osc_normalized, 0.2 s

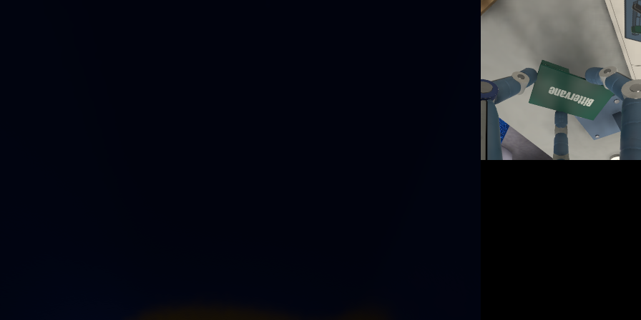R 402 -493 70, 0 0 -100, 30 -95 0, 65, tips 0 -39 147, 35 20 147, -36 21 147. Base. Camera -169 -25 443, 86 -4 -50, -4 -100 2

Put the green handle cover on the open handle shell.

[0.006, 0.018, 0.150, 0.000, 0.000, 0.000, 0.29, 0.000, 0.000, 0.000, 0.000, 0.000, 0.000, 0.000, 0.000, 0.000, 0.000, 0.000, 0.000]
